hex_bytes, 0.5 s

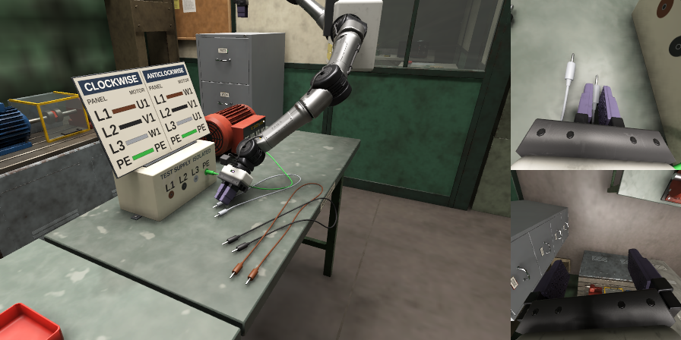R -68 -53 1935, 0 100 0, -12 0 -99, 94. L -104 492 873, -51 68 -53, -72 0 69, 14. Camera 1374, 0 41 91, 100 0 0

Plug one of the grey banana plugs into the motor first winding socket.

8007FF80080080080000080780680A800800800FFF
